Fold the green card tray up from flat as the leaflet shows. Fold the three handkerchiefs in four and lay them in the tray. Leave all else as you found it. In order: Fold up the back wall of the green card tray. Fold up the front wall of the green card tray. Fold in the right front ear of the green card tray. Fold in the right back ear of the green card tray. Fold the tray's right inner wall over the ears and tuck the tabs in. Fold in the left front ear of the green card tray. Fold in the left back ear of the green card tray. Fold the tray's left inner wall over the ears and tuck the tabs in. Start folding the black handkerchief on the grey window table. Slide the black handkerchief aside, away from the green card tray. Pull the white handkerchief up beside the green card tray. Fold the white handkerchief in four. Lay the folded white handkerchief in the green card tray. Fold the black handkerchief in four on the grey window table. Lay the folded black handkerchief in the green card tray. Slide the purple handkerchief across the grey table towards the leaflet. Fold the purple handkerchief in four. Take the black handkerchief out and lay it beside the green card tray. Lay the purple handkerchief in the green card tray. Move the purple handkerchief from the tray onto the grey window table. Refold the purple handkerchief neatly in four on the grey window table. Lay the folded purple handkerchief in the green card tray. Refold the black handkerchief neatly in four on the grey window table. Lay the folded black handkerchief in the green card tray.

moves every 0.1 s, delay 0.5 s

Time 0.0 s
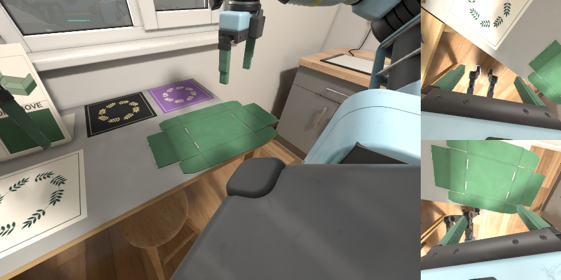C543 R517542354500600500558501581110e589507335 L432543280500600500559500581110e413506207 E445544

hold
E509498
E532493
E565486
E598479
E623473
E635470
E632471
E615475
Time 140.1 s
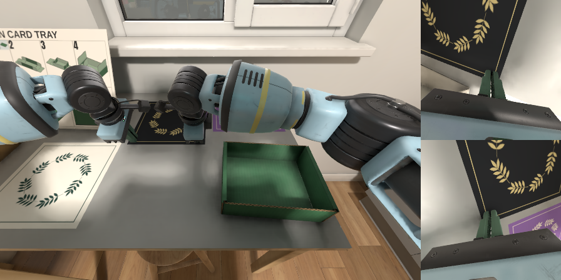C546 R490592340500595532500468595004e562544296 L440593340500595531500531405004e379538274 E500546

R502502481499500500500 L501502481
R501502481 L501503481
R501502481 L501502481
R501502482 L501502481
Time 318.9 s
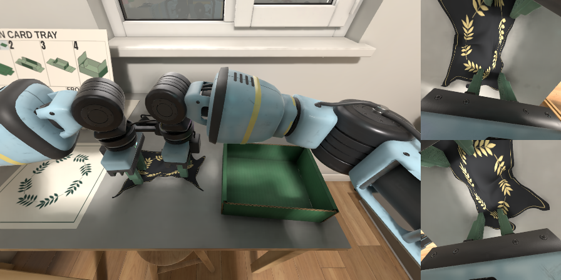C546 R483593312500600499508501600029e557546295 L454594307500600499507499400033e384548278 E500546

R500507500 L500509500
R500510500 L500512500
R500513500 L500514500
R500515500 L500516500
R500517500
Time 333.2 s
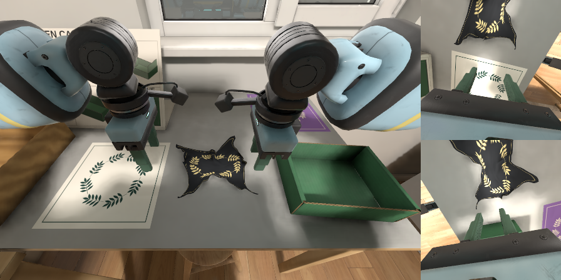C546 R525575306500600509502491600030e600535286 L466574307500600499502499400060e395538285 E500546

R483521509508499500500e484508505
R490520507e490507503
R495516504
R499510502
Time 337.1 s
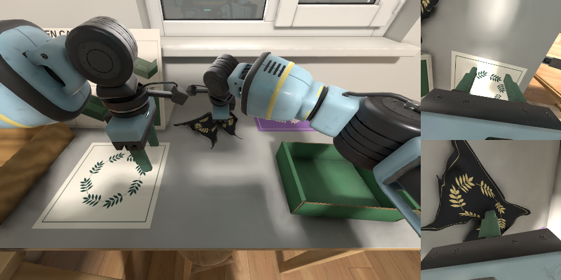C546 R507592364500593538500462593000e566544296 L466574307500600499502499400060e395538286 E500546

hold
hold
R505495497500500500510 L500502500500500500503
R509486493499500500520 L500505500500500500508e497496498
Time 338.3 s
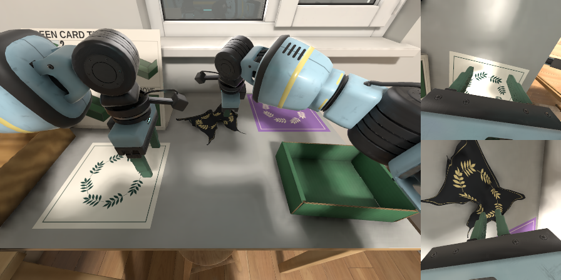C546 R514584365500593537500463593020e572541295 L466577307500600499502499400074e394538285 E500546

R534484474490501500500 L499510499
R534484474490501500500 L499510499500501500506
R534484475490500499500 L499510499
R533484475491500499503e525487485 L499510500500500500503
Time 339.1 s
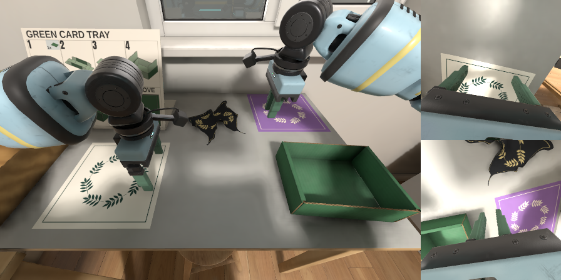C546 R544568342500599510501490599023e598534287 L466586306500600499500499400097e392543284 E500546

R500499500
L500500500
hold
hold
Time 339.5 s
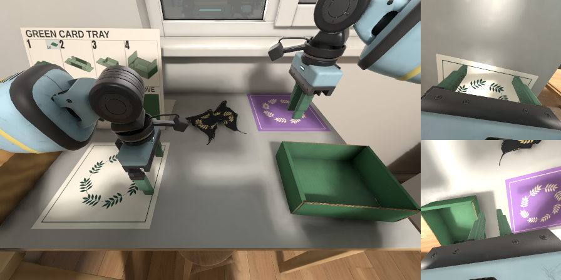C546 R554563334500600501500499600026e607528281 L465589306500600499500499400100e392544284 E500546

L500510500
L500518500500501501500
L499514500
L500504500500500500500
L500501500
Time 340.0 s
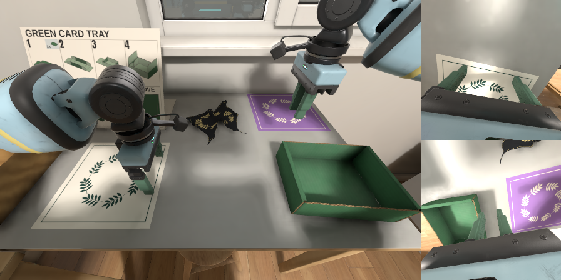C546 R555562334500600500500500600026e607527281 L465588306500600499500499400100e392544284 E500546

hold
hold
L500502500
L500503500
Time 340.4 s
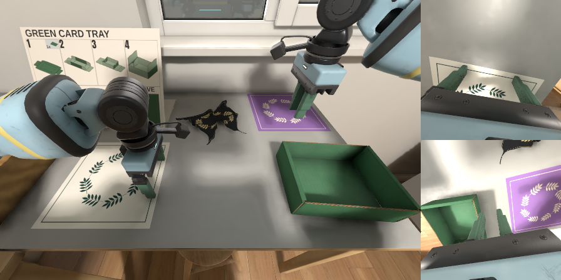C546 R555562334500600500500500600026e607527281 L465593306500600499499499400100e392547284 E500546

hold
L500504500
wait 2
L502504500
L505504499
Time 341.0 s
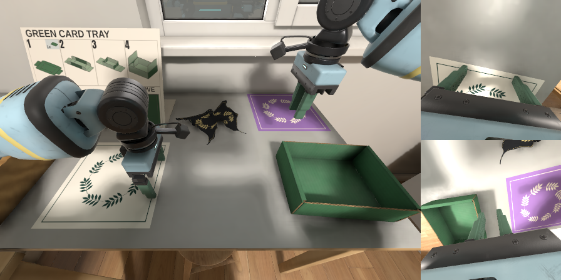C546 R555562334500600500500500600026e607527281 L465593306500600500500500400100e392547284 E500546

L509504499
L511504499
L512504499
L512504498
L512504498
L513504498
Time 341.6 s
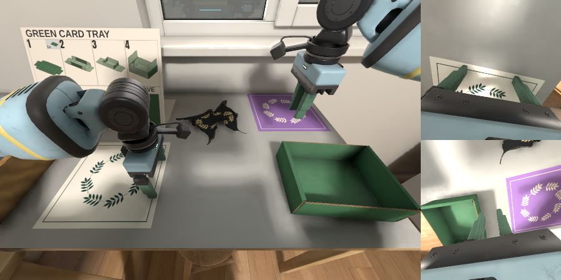C546 R555562334500600500500500600026e607527281 L466593306500600500500500400100e393547284 E500546

L513504499
L512504499
L510504498
L508504498
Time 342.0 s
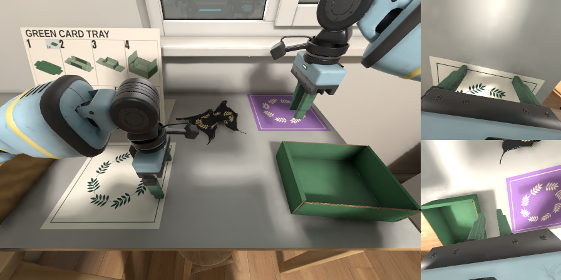C546 R555562334500600500500500600026e607527281 L471593306500600500500500400100e396547286 E500546

hold
hold
hold
L504504499
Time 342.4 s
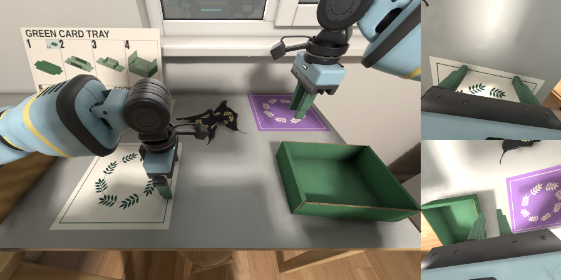C546 R555562334500600500500500600026e607527281 L476593306500600500500500400100e401547289 E500546

L508504499
L514504499
L519504498
L523504498
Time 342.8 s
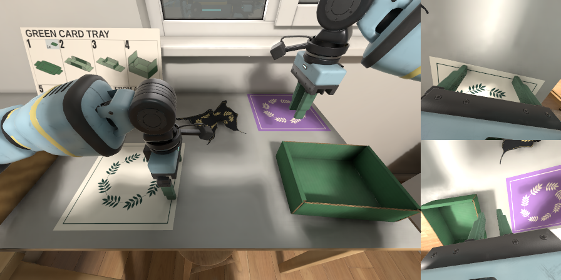C546 R555562334500600500500500600026e607527281 L478593305500600500500500400100e402547289 E500546

L524504498
L524504498
L524504498
L524504498
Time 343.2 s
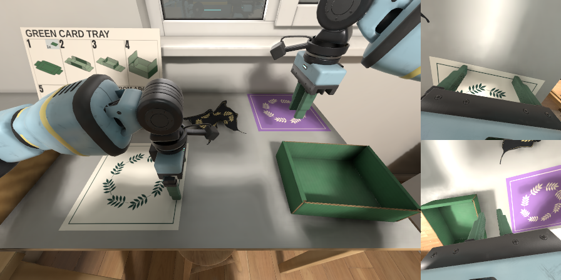C546 R555562334500600500500500600026e607527281 L482593305500600500500500400100e405548290 E500546

L523504498
L523504498
L524504498
L524504498
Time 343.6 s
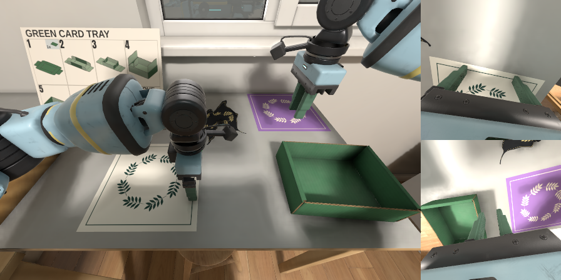C546 R555562334500600500500500600026e607527281 L491593304500600500500500400100e414548293 E500546

L524504498
L524504497
L523504497
L523504498
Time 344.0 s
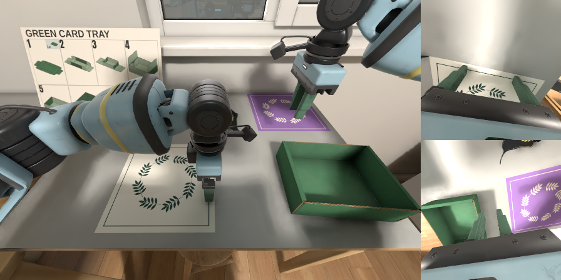C546 R555562334500600500500500600026e607527281 L501593304500600500500500400100e423548295 E500546

L524504498
L524504498
L524504498
L521504498
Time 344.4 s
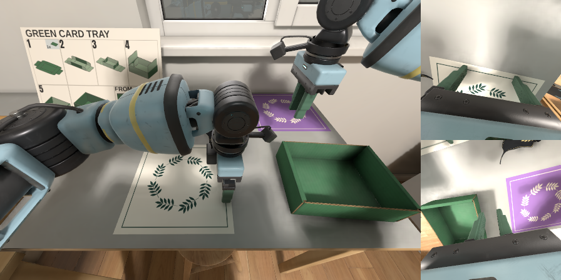C546 R555562334500600500500500600026e607527281 L511593303500600500500500400100e433548296 E500546

L516504498
L511504499
hold
hold
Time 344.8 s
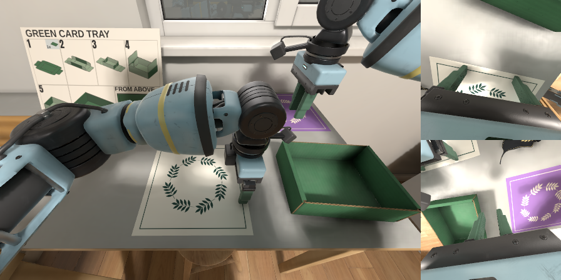C546 R555562334500600500500500600026e607527281 L521593302500600500500500400100e443548296 E500546

hold
L500496499
L499487500499500500490
L490482505500500500493
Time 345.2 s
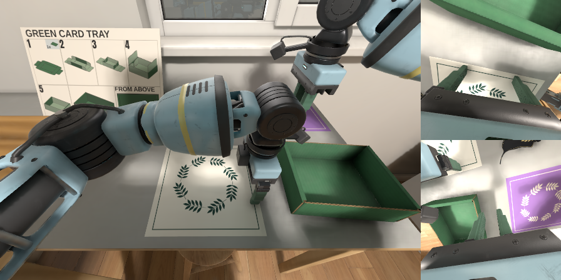C546 R555562334500600500500500600026e607527281 L526593302500600500500500400100e449548295 E500546

L480483510500500500487
L471489514
R499501500 L466494516499500500482e470495502
R493503499 L463497517
R486506498 L463497518500500500490
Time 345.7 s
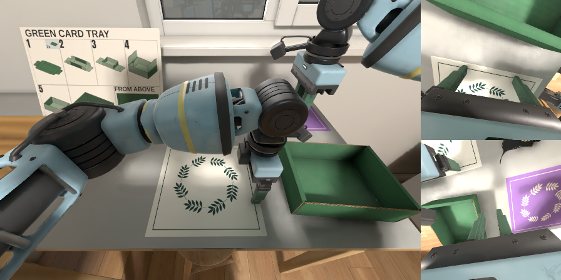C546 R555562334500600500500500600026e607527281 L526591301500600499500499400096e450546295 E500546

R477510498499500500500 L463498518
R472512497 L463498518500500500490
R469513497 L463497518
R468513496499500500500 L463497518499500500490
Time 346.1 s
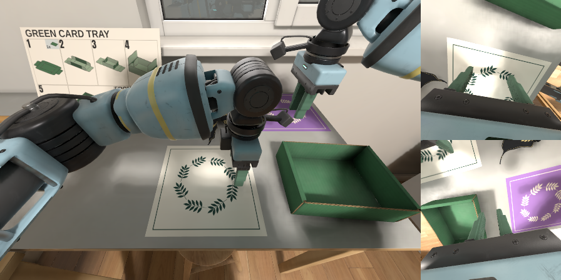C546 R555562334500600500500500600026e607527281 L515586307500600499500499400073e439544296 E500546

R469514496 L463497518e473496494
R470515497 L463498518500500500490
R476517498e486504506 L464497518
R483522498 L464498517500500500493
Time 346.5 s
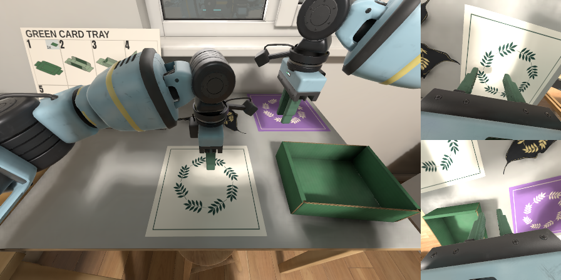C546 R547566333500600500500500600026e602529284 L501585314500600499500499400056e425544296 E500546

R491528498 L468504516
R497532499 L475511513
R500527500 L486516507
R500519500 L495517502
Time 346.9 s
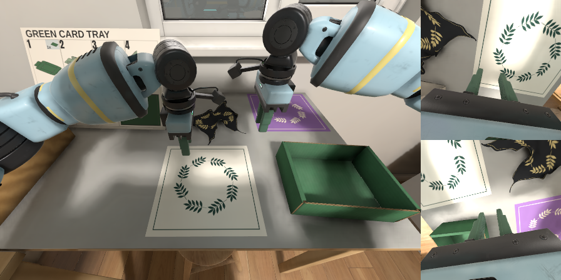C546 R532572331501600498501502600026e594532289 L483584323501600499500499400033e413544293 E500546

R500509500 L499511500
hold
R501500500
hold
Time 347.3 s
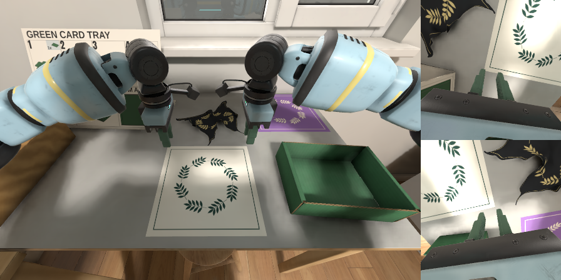C546 R528584331501600498501502600026e592537290 L469586331501600498500498400026e405545290 E500546

hold
hold
hold
L501500500
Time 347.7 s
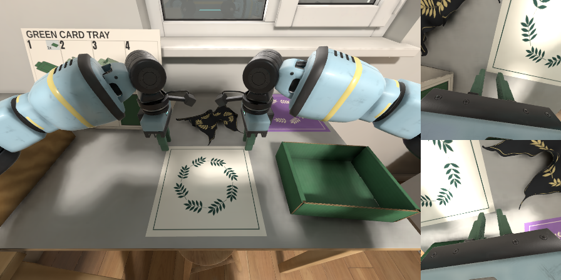C546 R527589331500600498501502600026e592540290 L468590331501600499500499400026e404547290 E500546

hold
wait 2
R499504500499499500500 L500503500
R499507500 L500507501500500501500
R499509500 L500509501
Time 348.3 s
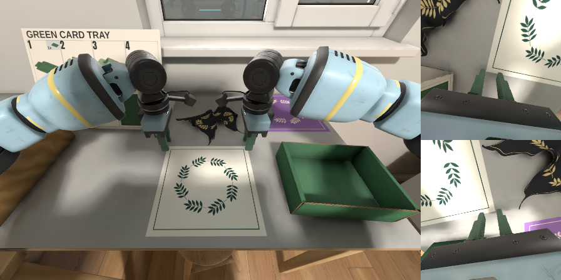C546 R528589331500600498501502600026e592540290 L468590331500600499500499400026e404547290 E500546

R499508501500500501500 L501508501
R499505500 L501505501
hold
L500500500
hold
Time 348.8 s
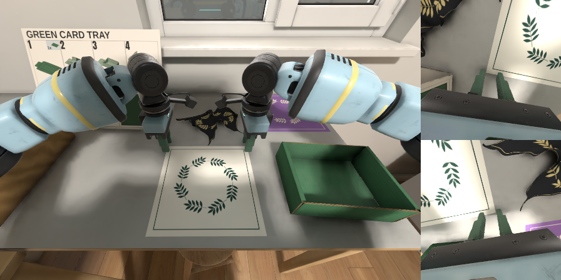C546 R527591331500600497500503600026e592541290 L468592331500600498500498400026e404548290 E500546

hold
R500502500 L500502500
R500503500 L500503500
R500504500 L500504500
R500505500 L500505500
hold
